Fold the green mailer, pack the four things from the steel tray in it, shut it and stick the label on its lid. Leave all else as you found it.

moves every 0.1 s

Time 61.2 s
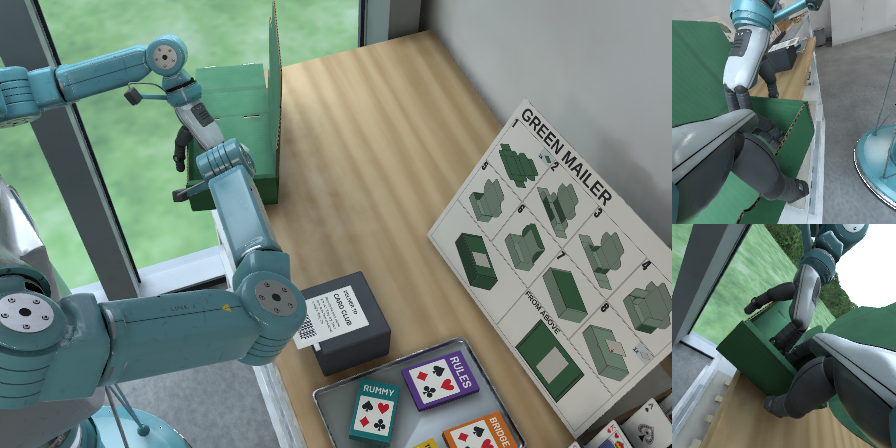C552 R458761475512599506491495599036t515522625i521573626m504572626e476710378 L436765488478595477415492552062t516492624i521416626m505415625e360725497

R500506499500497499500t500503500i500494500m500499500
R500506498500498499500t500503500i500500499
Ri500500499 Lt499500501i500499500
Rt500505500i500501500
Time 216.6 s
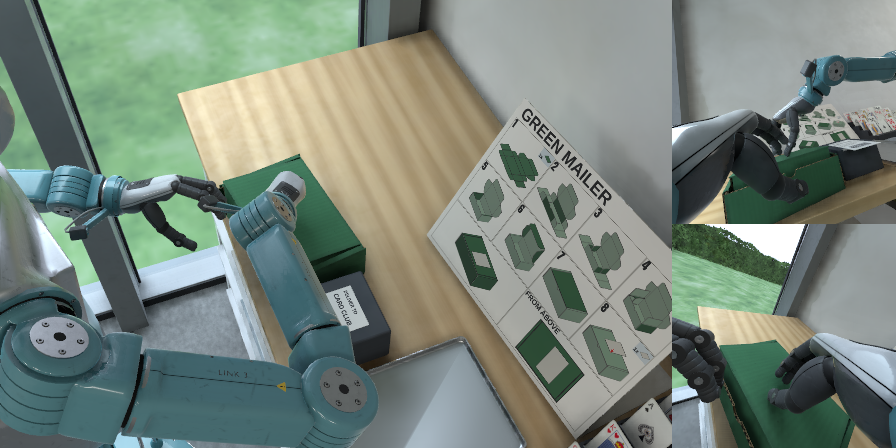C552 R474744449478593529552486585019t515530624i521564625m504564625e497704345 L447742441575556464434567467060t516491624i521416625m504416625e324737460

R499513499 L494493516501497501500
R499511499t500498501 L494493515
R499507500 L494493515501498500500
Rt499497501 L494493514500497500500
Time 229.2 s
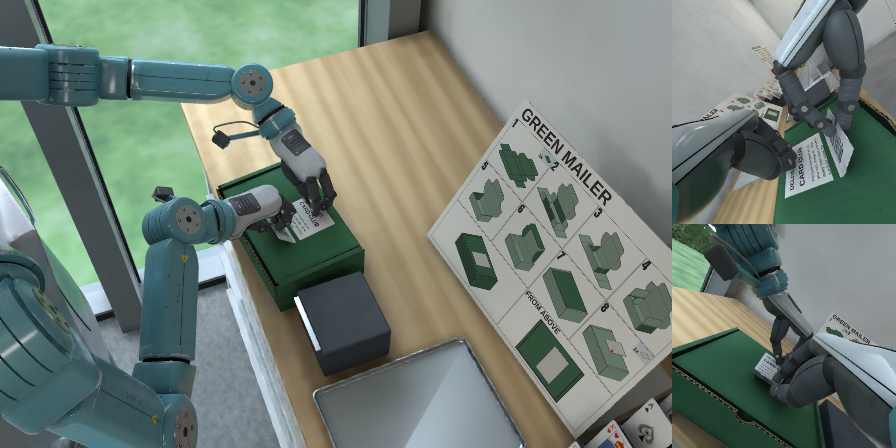C552 R474745444521593530583467545000t515537624i521552625m504553625e443726347 L491748455522595478433531567000t515457623i521449625m504451625e399694475

R498499500496498520500t500496500i500505500m500506500e526491507
R498500500495499519500t500489500i500510500m500513500e529489507 L499503501
R498501499495499519500t500492500i500504500m500505500e529488507
R497503500497499520500t500486500i500508500m500507500e523490505
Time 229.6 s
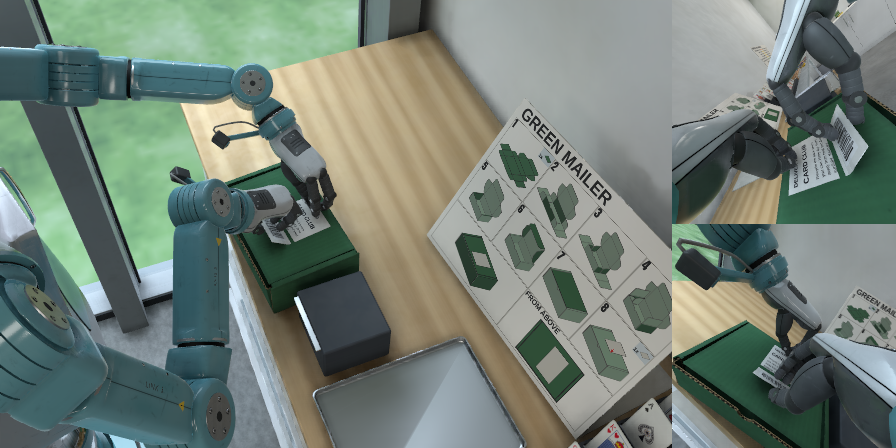C552 R472746444490597523588498548016t515531623i521561625m504563625e454722350 L491748455522595478433531567000t515456623i522449626m504451625e399694475

R497504501499500518500t500488501i500505501m500502501e519491501
R493503499502500510500t501483501i500510501m500508501e509496495
R489503495503500501500t501494501i500505501m500504501
R488504493504500496500t500495500i500508500m500508500
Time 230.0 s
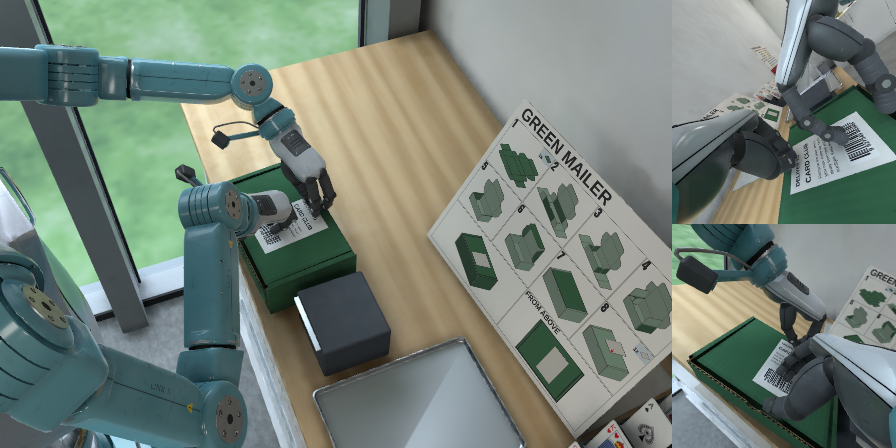C552 R468747443480595525588506548036t515518624i521569626m504569626e458721348 L491748455522595478433531567000t515456623i522449626m504451625e399694475

R488504493504501495500t500501500i500503500m500503500
R488504492504500495500t500495500i500508499m500509499
R489503493504500496500t500493501i500510500m500512500
R493502496503500498500t500494500m500512500
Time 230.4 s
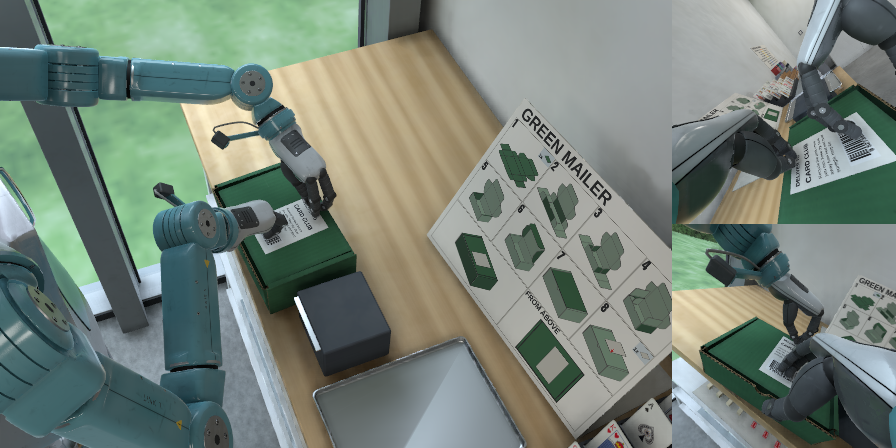C552 R463748440486594531588497548051t515513625i521579625m504580625e454723343 L491748455522595478433531567000t515456623i522449626m504451625e399694475

Rt500497500m500510500
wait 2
Rm499501500
Rm499500500
Rm499499500
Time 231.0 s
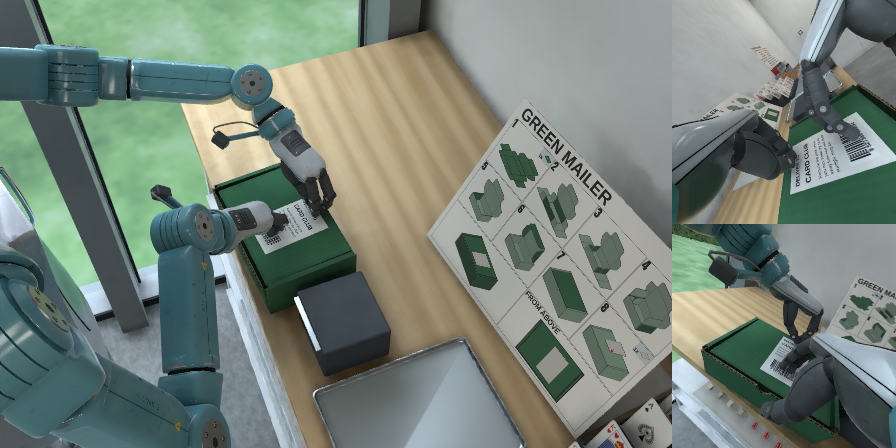C552 R463748440487594532588496548057t515512624i521582626m504586625e453723342 L491748455522595478433531567000t515456623i522449626m504451625e399694475

R501502500m500498501
Rm500497501
Rm500497501
Rm500497501
Rm499496500
R498500500
R494495500m499496500
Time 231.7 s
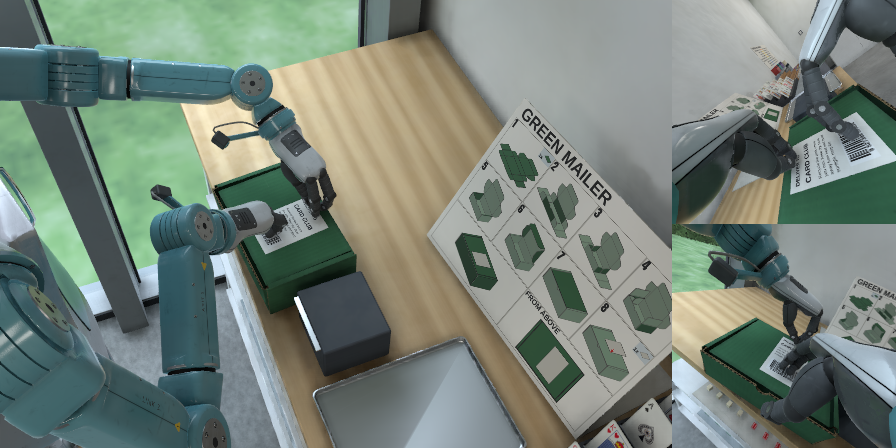C552 R463748440487594532588496548055t515512624i521582626m504582625e453723342 L491748455522595478433531567000t515456623i522449626m504451625e399694475

R491494501m500497500
R489497501m501500500
R490503501
R494507501
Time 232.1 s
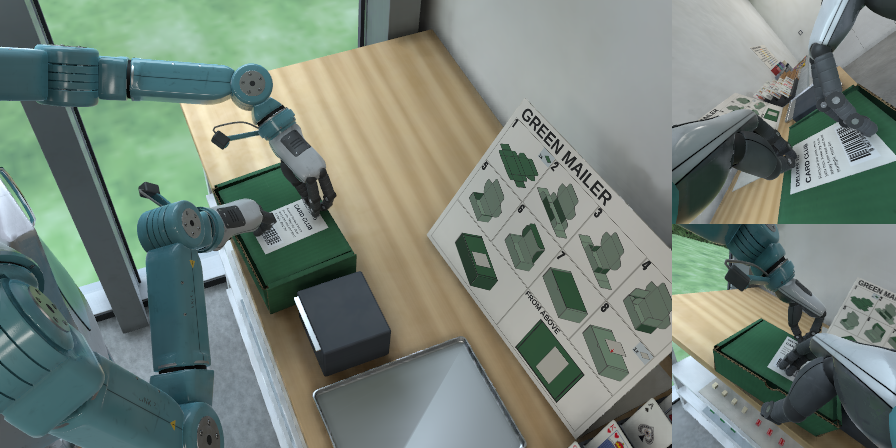C552 R459748440486594532588497548055t515512624i521582626m504581625e451724343 L491748455522595478433531567000t515456623i522449626m504451625e399694475

R498507501m500501500
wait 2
R500502500
hold
Rm500501500
hold
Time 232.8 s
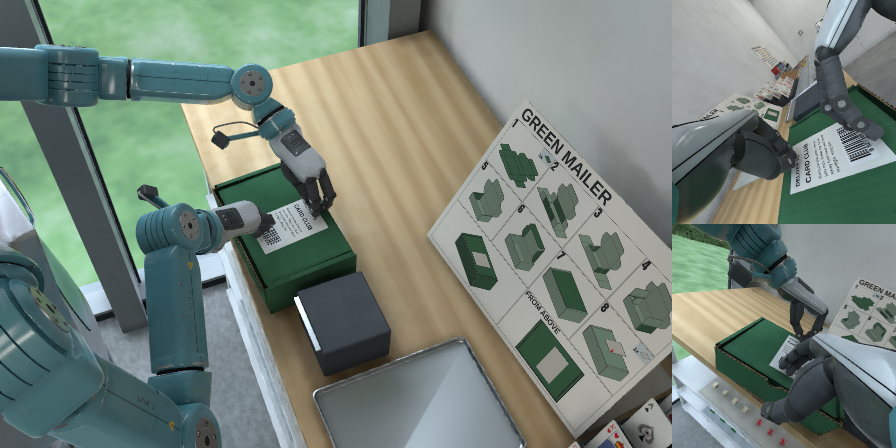C552 R458749440487594532588496548055t515512624i521582626m504581625e451724342 L491748455522595478433531567000t515456623i522449626m504451625e399694475

R506494495501499497500 L495495504t501495498i499507497m501501499
R516480485505498491500e515495480 L486480507t501494498i499508497m501502499e481495524
R525471477506496489500t500496500i500504500m500505500 L480471515501499502500t501495498i499506498m500500499
R529473472504493491500m500504500 L477475526503496504500t501502500i500498500m500494501
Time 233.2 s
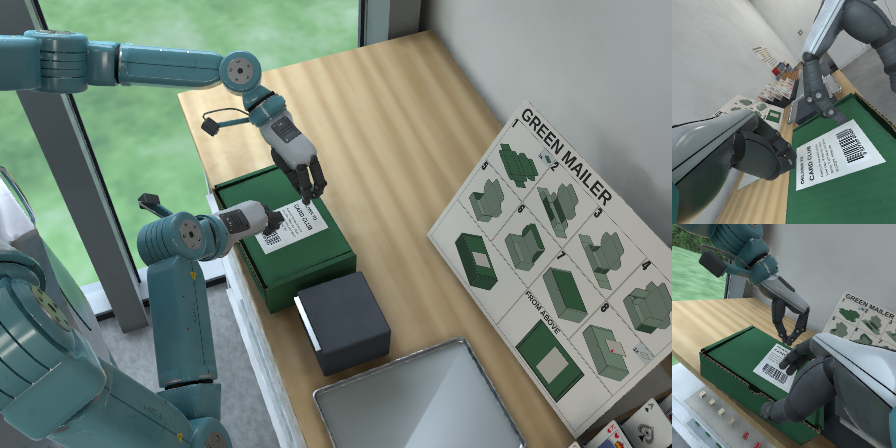C552 R465742435495593537585485550056t515511624i521582626m504583625e456723335 L486741459521595479432530567000t515457623i522449625m504451624e392692483

R532479469501490494500t500495500i500505500m500505500 L477482534505494506500t500505501i500494501m500492501
R535485467499489497500t500492500i500508500m500508500 L478486538505494507500t500512501i500487501m500486501
R536488466497488498500t500495500i500505500m500504500e535463456 L478487539505494507500t500506501i500494500m500494500
R536489466497487499500t500491500i500508500m500508500e534457456 L478487539505494507500t500509500i500492499m500492500
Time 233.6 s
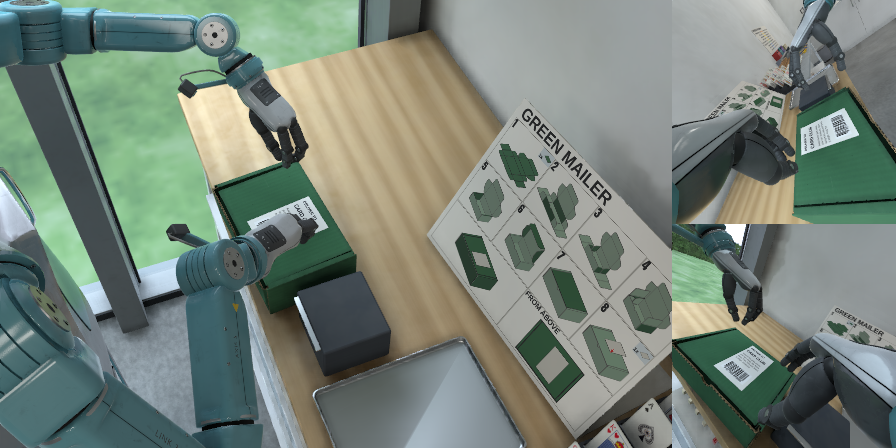C552 R479734421495594535575480563072t515504624i521591626m504591625e469711317 L476735474514598488424519562011t515466624i521440626m504439625e383686493

R535489466497487499500t500496500i500503500m500503500e528453457 L478487539506494507500t500502500i500499499m500499500
R536489465497488499500t500492500i500508500m500508500 L478488539506494507500t500507500i500493500m500493500
R528490473497491500500t500490499i500508500m500511500 L483490530504495506500t500511500i500489500m500490500
R514495487t500489498i500508499m500512500 L491496515t500516500i500484500m500484500
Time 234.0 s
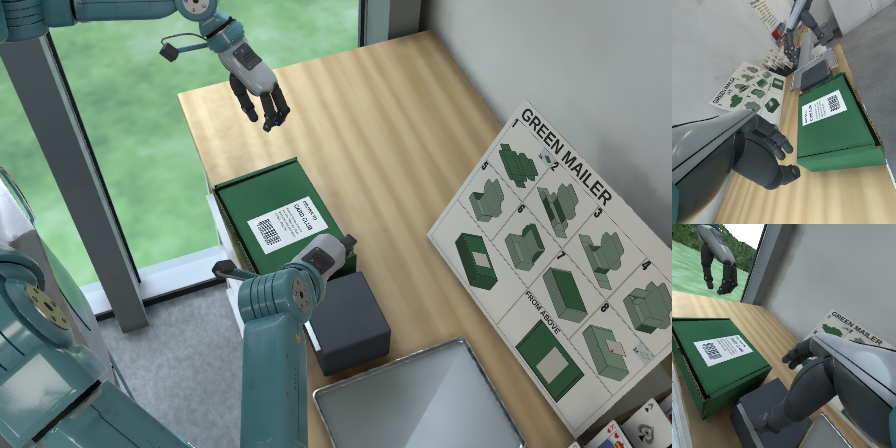C552 R493730407491595530563482576089t515495624i521599626m504599625e479692301 L467730490505600496418507557024t515472624i522434625m504433625e376680499

Ri500507498 Lt501518500i500482500m500483500
R500500500500500500500 Lt501519500i500482500m500482500
Ri500503499 Lt500517500i500484500m500484500
hold
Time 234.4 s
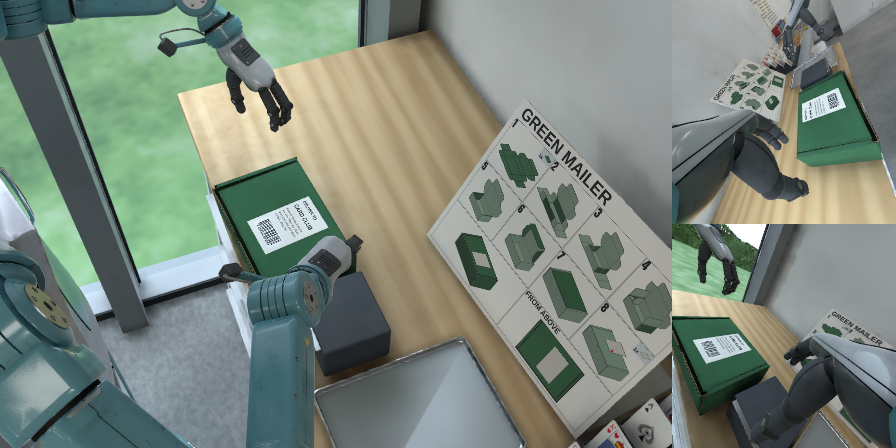C552 R494729406491595529562483576096t515488623i521606624m504606625e479691300 L467730491504600496418506556067t515494625i522412626m504412625e376679499

Lt500506500
L500500500
R499500500
hold
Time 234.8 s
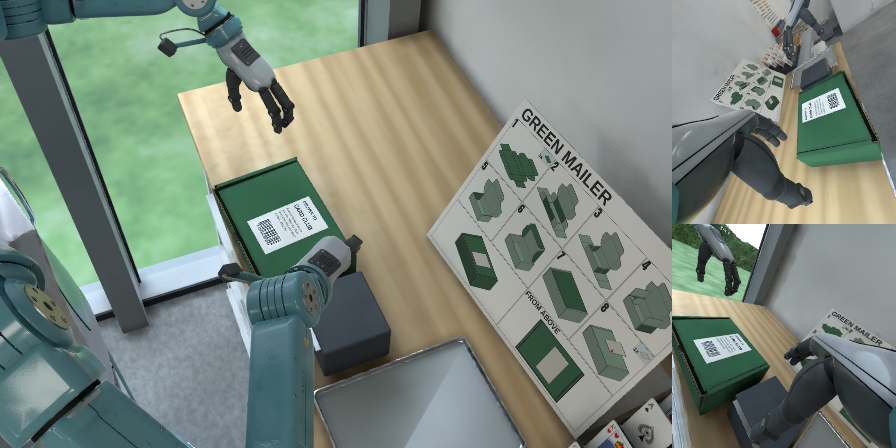C552 R493729406491595529562483576096t515488623i521606624m504606625e479691300 L467730491504600496418506556078t515500624i522407626m504407625e376679499

hold
hold
hold
hold
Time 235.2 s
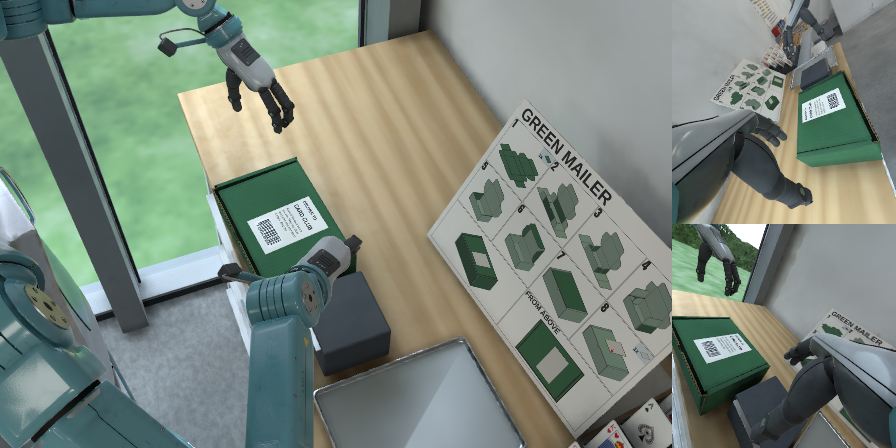C552 R493729406491595529563483576096t515488623i521606624m504606625e479691300 L467730491505600496418506556078t515500625i522407626m504407625e376679499

hold
hold
hold
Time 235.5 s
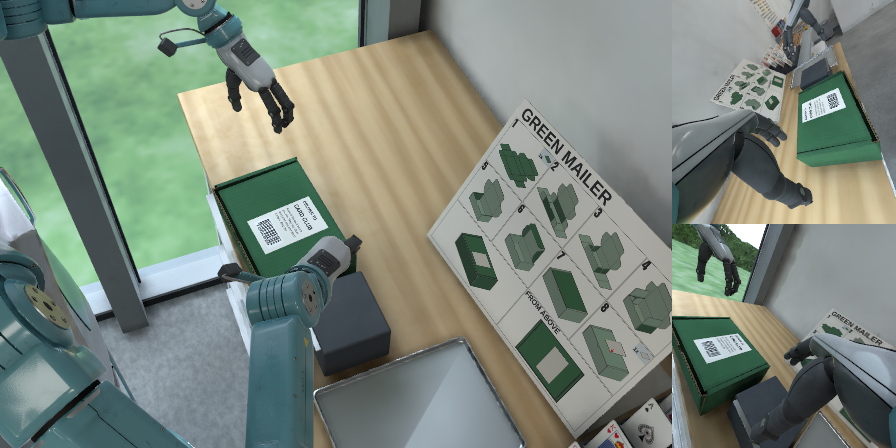C552 R493730406491595529563483576096t515488623i521606624m504606625e479691300 L467730491505600496418506556078t515500625i522407626m504407625e376679499

hold
hold
hold
hold
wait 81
done
